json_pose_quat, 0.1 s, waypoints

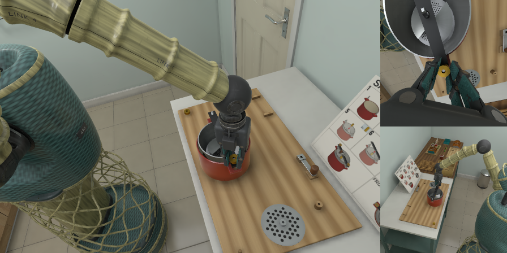R 739 -101 174, 0 0 -100, 98 -21 0, 23. Camera 757 -513 747, -21 67 -72, 98 13 -16
{"arm": {"position": [0.739, -0.101, 0.174], "rotation": [0.002, -0.777, -0.630, -0.001], "gripper": 0.023}}

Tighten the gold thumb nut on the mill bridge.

{"arm": {"position": [0.737, -0.098, 0.175], "rotation": [0.006, -0.773, -0.634, 0.000], "gripper": 0.037}}
